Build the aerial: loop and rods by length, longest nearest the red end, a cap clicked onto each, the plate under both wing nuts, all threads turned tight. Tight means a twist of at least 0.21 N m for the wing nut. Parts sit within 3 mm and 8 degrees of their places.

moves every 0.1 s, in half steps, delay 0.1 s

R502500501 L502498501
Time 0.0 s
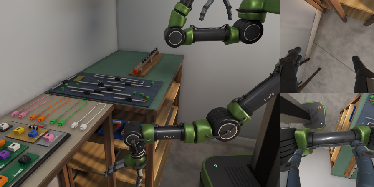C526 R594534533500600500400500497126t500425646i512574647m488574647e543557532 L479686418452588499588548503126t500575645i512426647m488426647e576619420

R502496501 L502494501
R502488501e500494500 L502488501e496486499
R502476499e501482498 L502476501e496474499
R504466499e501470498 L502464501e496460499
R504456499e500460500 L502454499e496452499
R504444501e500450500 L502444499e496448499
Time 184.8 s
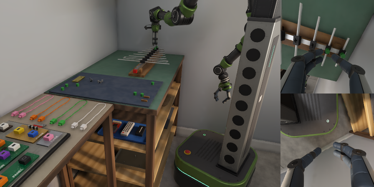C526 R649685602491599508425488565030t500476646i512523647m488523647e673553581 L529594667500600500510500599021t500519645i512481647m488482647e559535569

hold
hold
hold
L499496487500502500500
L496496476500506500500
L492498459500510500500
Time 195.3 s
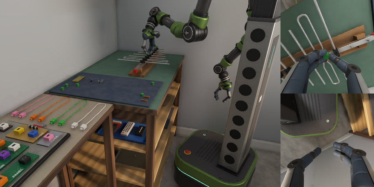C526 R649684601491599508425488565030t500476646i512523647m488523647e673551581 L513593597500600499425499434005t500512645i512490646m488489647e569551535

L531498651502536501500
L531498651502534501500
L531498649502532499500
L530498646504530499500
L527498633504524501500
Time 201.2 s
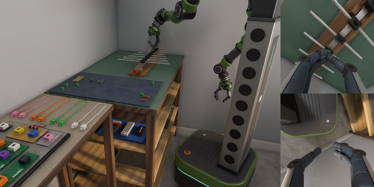C526 R649684602491599508425488565030t500476646i512523647m488523647e673551581 L526598655500600500404500471000t500504645i512495646m488496646e564529577

L502524494
L502532492t500495498i500504498m500505498
L503538490t500493498i500506497m500508497
L503538490
L504538491
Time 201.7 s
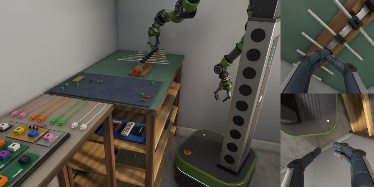C526 R649684601491599508425488565030t500476646i512523647m488523647e672551581 L525600654499600501404500471000t500501643i512495646m488493647e564527578

L504538491
L504532491
L504522493
L505512495
L505502497
L505494497
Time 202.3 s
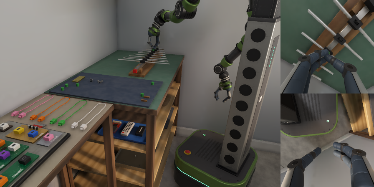C526 R649684601491599508425488565030t500476646i512523647m488523647e673551581 L525600654500600500404500471000t500501643i512495646m488493648e564528578

R500498500 L503486497t500495498
L503484497t500498499i500503499m500505498
Lt500499499
Lt500498499
Lm500505497
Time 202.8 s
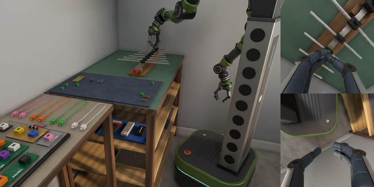C526 R649684602491599508425488565030t500476646i512523647m488523647e673551581 L526597655500600499404500471000t500502644i512495646m488495647e564529577

Lt500496498i500504498m500506497
hold
Li500505498
Lt500498499i500503499m500504498
Lt500500501i500501500m500502499
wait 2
Lt500501500i500501499m500502499
Lm500501499
Lm500502499
Lt500499500
Li500502500m500503499
L501492496
L501484496
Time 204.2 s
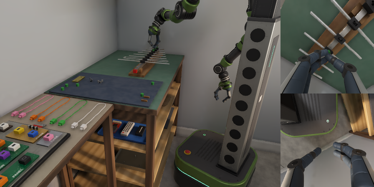C526 R649684602491599508425488565030t500476646i512523647m488523647e673551581 L526597655500600499404500471000t500503645i512494647m488495647e564528577

L498478483t500502500i500500499m500501499
L494478461500498500500t500508501i500495500m500495500
L488484429500494500500t500514501i500490500m500489500
L484492396500490500500t500514501i500488500m500487500
L482498371500486500500m500491500
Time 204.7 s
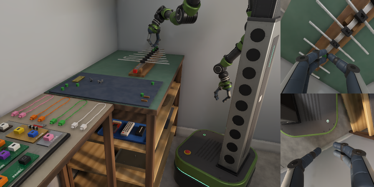C526 R649684602491599508425488565030t500476646i512523647m488523647e673551581 L525594647500600500405500469007t500513646i512488647m488489647e565534571

L480500356500482500500
L479500352500480500500i500498500
L477500351500480500500
L477500351498478501500
L478500349498476501500
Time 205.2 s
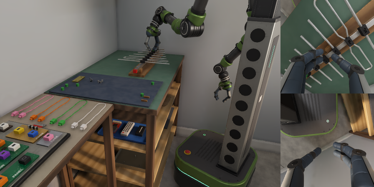C526 R649684602491599508425488565030t500476646i512523647m488523647e673551581 L520594615500600501410501456020t500519646i512482646m488482647e568548546

L478500349498476499500
L478500349500476500500
L479500350500474500500
L479500350498474501500
L479500352498474501500
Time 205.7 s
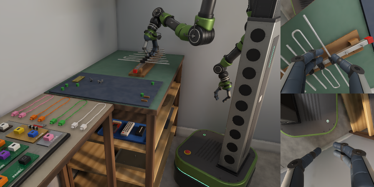C526 R649684602491599508425488565030t500476646i512523647m488523647e673551581 L515594581500600501421501439020t500519646i512482646m488482647e575554523

L479500352498474501500
L477500351500474500500
L477500351500474500500
L477500351498474501500
L477500351498474501500
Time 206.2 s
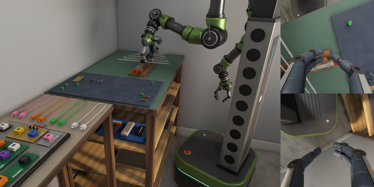C526 R649684602491599508425488565030t500476646i512523647m488523647e673551581 L510594547501600501435501424020t500519646i512482646m488482647e587554509

L477500351498476501500
L477500351498476501500
L477500351498478501500
L477500351498478501500
L477502351498480501500
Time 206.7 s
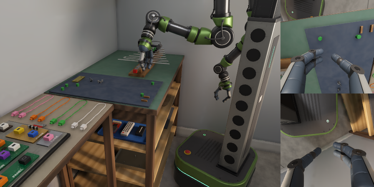C526 R649684601491599508425488565030t500476646i512523647m488523647e673551581 L505594513500600501450501413020t500519646i512482646m488482647e596553510

L477506351498480501500
L478522370498484501500
L483548400498486501500
L488564437498490499500
L492560469
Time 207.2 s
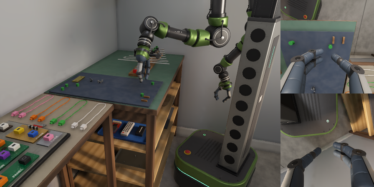C526 R649683601491599508425488565030t500476646i512523647m488523647e673551581 L501599485500600501462501407020t500519646i512482646m488482647e592554516

L497546489
L498530499498498501500
L500516500
hold
hold
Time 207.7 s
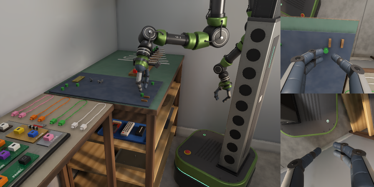C526 R649684601491599508425488565030t500476646i512523647m488523647e673551581 L500607483500600500465500406020t500519646i512482646m488482647e591554517

hold
hold
hold
L501500504
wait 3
L502508499
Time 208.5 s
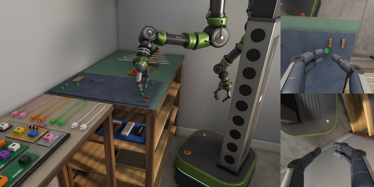C526 R649684601491599508425488565030t500476646i512523647m488523647e673551581 L500608483500600500465500406020t500519646i512482646m488482647e591554517

L504518499
L504528499
L502532501
L502528501
L500524500
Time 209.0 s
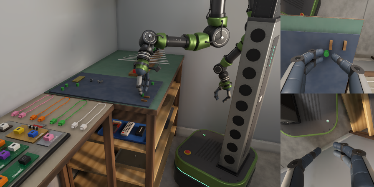C526 R649683601491599508425488565030t500476646i512523647m488523647e673551581 L501613483500600500465500406020t500519646i512482646m488482647e591554517

L500516500
L500512500
hold
hold
hold
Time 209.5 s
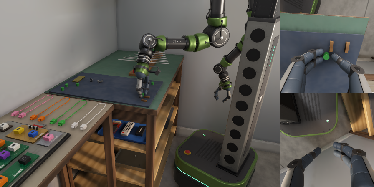C526 R649683601491599508425488565030t500476646i512523647m488523647e673551581 L500616483500600500465500406020t500519646i512482646m488482647e591554517

Lt500494500i500504500m500505500
hold
Lt500494500i500505500m500505500
Lt500494500i500505500m500505500
Lt500494500i500505500m500506500
Lt500500499i500505500m500501499
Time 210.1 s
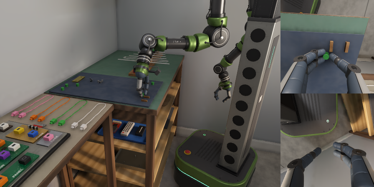C526 R649683601491599508425488565030t500476646i512523647m488523647e673551581 L500616483500600500465500406008t500512646i512487647m488487647e591554517

Lt500496498i500501499m500503498
Lt500492496i500503498m500505497
Lt500489495i500505497m500507497
Lt500490496m500507497
Lt500492497i500507498m500508498
